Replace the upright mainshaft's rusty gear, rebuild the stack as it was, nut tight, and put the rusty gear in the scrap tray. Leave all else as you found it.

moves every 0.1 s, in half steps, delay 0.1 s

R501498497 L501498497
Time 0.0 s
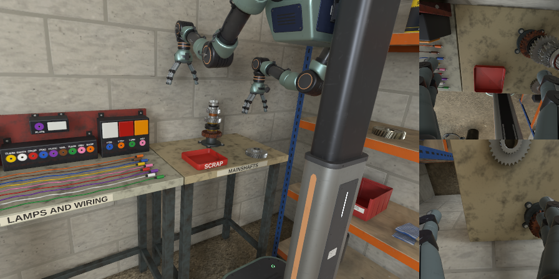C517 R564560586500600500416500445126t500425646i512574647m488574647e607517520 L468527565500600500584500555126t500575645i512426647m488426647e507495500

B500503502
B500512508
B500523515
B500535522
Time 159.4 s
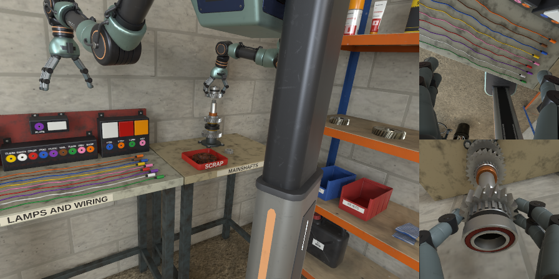C517 R508542588486596526408496462065t500458645i512540646m488540646e580493525 L384528465500600500560500580126t500575645i512426647m488426647e442495417

hold
hold
hold
R503502496
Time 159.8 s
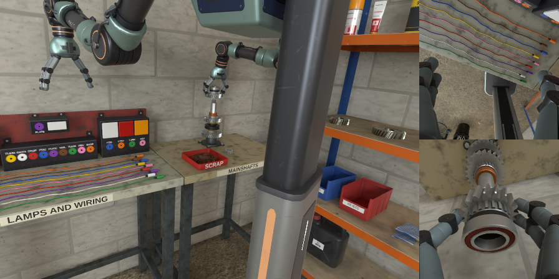C517 R508542588486596526408496462065t500458645i512540646m488540646e580493525 L384527465500600500560500580126t500575645i512426647m488426647e442495417

R503514496
R503520494
R502520495
R502522495
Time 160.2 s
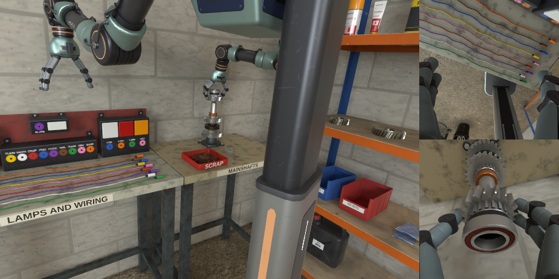C517 R508546588486596526408496462065t500458645i512540646m488540646e580495524 L384527465500600500560500580126t500575645i512426647m488426647e442495417

R500520496
R502520495
R502520495
R502520495
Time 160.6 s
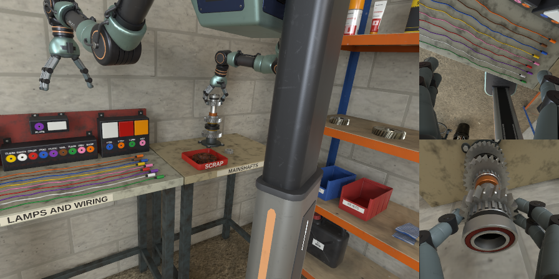C517 R508553588486596526408496462065t500458645i512540646m488540646e578498521 L384527465500600500560500580126t500575645i512426647m488426647e442495417

R502518495
R501512497
R500510496
R500508496
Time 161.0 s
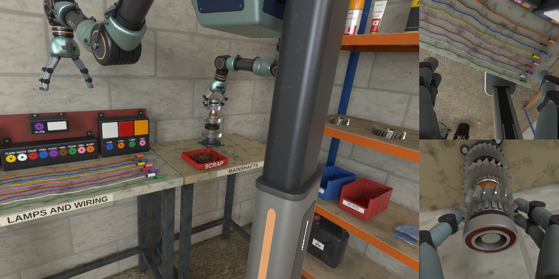C517 R508559588486596526408496462065t500458645i512540646m488540646e576500519 L384527465500600500560500580126t500575645i512426647m488426647e442495417

R502510495
R503508496
R501512497t500521497i500482498m500483498
R500506496t500507500i500494500m500494500
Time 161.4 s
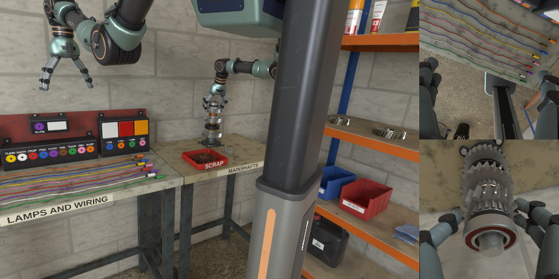C517 R508562588486596526408496462065t500458645i512540646m488540646e575501518 L384527465500600500560500580126t500575645i512426647m488426647e442495417

Rt500499500i500501500m500501500
Rt500498500i500502500m500502500
Rt500497500i500503500m500503500
Rt500497500i500504500m500504500
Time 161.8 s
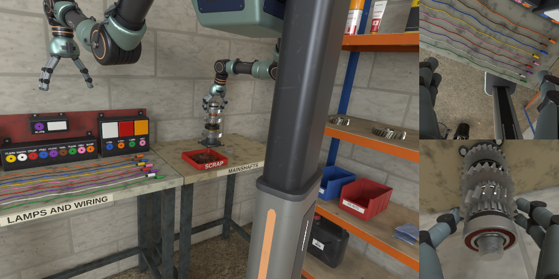C517 R508563588485595526408496462070t500455646i512542646m488542647e575502518 L384527465500600500560500580126t500575645i512426647m488426647e442495417

Rt500494500i500507500m500506500
Rt500496500i500505500
Rt500498500
hold
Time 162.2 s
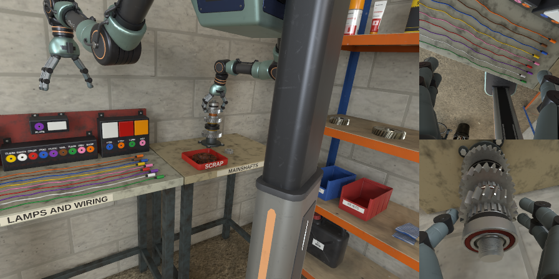C517 R508563588485595526408496462080t500450646i512547646m488547647e575502518 L384527465500600500560500580126t500575645i512426647m488426647e442495417

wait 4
R504498498
hold
hold
hold
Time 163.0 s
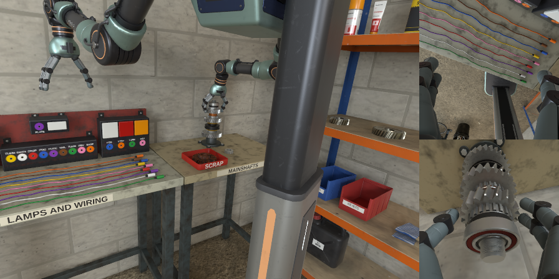C517 R508563588486595526408496462081t500450646i512548646m488548647e575502518 L384527465500600500560500580126t500575645i512426647m488426647e442495417

R505478488
R511458478
R520442465
R527440454497502499500
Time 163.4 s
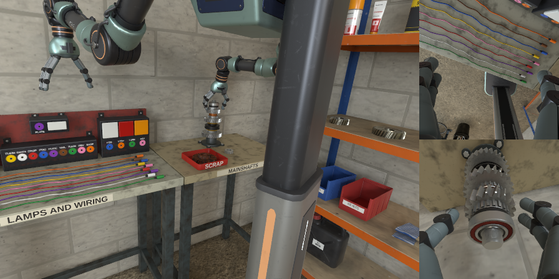C517 R510558585485595526408496462081t500450646i512548646m488548647e579500518 L384527465500600500560500580126t500575645i512426647m488426647e442495417

R532466445494502497500
R534500441492502498500t500506500i500496500m500496500
R534540441491502496500t500512500i500489500m500489500
R536568440488502495500t500508500i500495500m500495500
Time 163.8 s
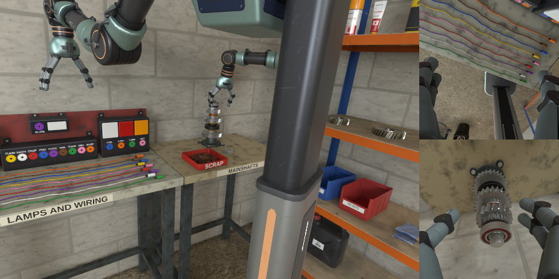C517 R516553575487596523407497463079t500451646i512548646m488548647e591491520 L384527465500600500560500580126t500575645i512426647m488426647e442495417

R537584442487502493500t500500499
R534588450486502491500t500503500i500496500m500496500
R532596458485504492500t500510499i500492500m500492500
R530598466485504492500t500503500i500497500m500497500
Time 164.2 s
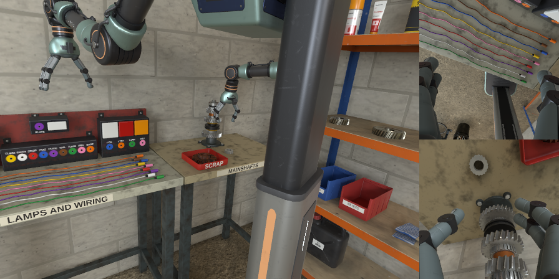C517 R524573562493599513406498465064t500459645i512540646m488540647e593498511 L384527465500600500560500580126t500575645i512426647m488426647e442495417

R526598477486502491500t500507499i500494499m500494499
R521594484487502493500t500498500i500501500m500501500
R513570491491502496500
R511546494494502497500
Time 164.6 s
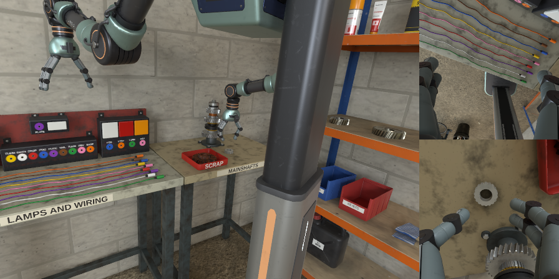C517 R530594557499600502405499467054t500464645i512536646m488536646e585507504 L384527465500600500560500580126t500575645i512426647m488426647e442495417

R505520497496500497500i500501500m500501500
hold
R502498499
hold
hold
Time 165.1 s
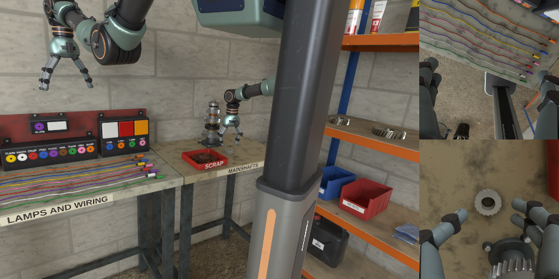C517 R530599557500600500405500468057t500463645i512537646m488537647e580509503 L384527465500600500560500580126t500575645i512426647m488426647e442495417

R501496497
hold
R502504499
R504518500
R504528498
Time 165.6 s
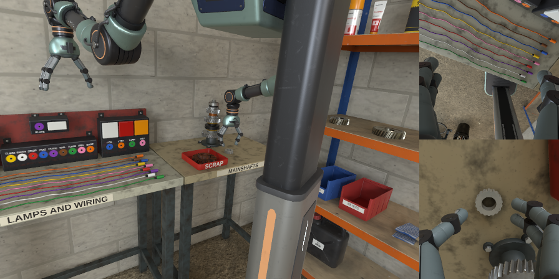C517 R531600558500600500405500468057t500463645i512537646m488537647e580509503 L384527465500600500560500580126t500575645i512426647m488426647e442495417

R502530499
R499528498t500508500i500492500m500492500
R501522497t500512500i500488500m500488500
R501512497t500512500i500488500m500488500
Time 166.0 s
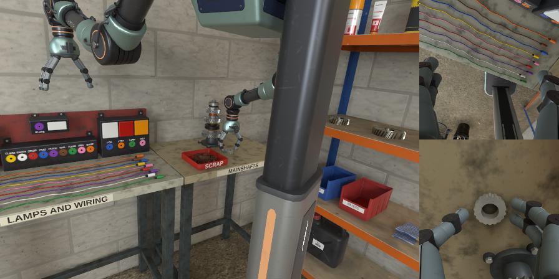C517 R531607558500600500405500468051t500466645i512534646m488534647e576511503 L384527465500600500560500580126t500575645i512426647m488426647e442495417

R501504497t500502500i500498500m500498500
Rt500509497i500493498m500493498
Rt500519493i500486496m500486496
Rt500525490i500481494m500481494
